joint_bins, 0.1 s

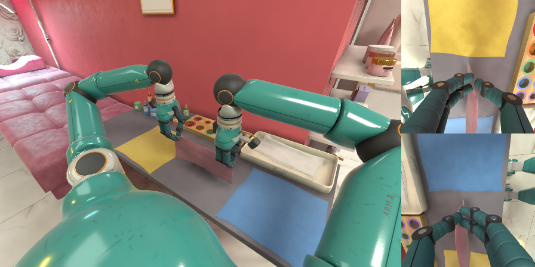R joints 143 41 -66 111 109 -99 -76, 385 34 125, 12 1 -99, -99 0 -12, 0, tips 0 -19 143, 12 -7 144, -12 -9 142. L joints 133 99 -62 131 -62 100 66, 389 259 126, 11 -1 -99, 99 0 11, 0, tips 0 19 145, 12 3 145, -12 3 145. Torso joints 252. Base. Camera 15 -157 503, 65 52 -55, 61 -79 -2

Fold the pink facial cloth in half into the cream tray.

131 133 129 129 129 126 126 1 128 128 128 128 128 128 128 128 128 133 121 131 124 127 132 133 0 128 128 128 128 128 128 128 128 128 128 128 128 128
